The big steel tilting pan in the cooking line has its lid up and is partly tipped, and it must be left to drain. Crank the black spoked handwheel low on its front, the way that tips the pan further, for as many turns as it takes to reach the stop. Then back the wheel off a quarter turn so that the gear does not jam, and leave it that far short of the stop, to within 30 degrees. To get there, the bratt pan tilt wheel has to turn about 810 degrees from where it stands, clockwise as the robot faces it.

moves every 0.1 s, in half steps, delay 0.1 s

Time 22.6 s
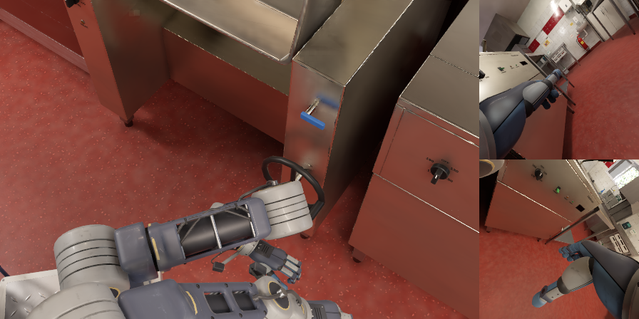C558 R530758326500600500599500516080t513490603i518589604m503590605r489590602e457651291 L521843378540586467419549532000t554420567i519433588m504430593r489434589e516748378

hold
hold
hold
hold
hold
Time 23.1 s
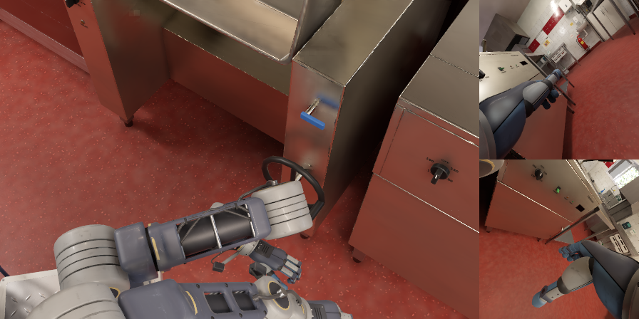C558 R530758326500600500599500516080t513490603i518589604m503590605r489590602e457651291 L521843378540586467419549532000t554420567i519433588m504430593r489434589e516748378

hold
hold
hold
hold
hold
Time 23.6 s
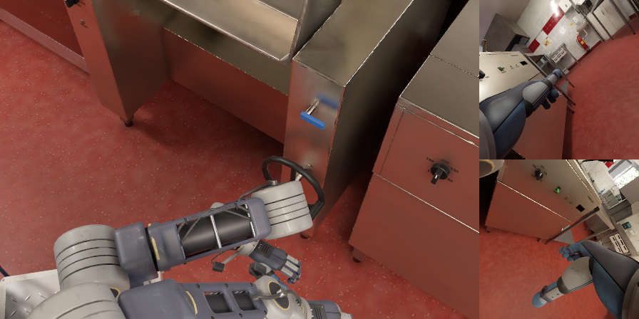C558 R530758326500600500599500516080t513490603i518589604m503590605r489590602e457651291 L521843378540586467419549532000t554420567i519433588m504430593r489434589e516748378

done
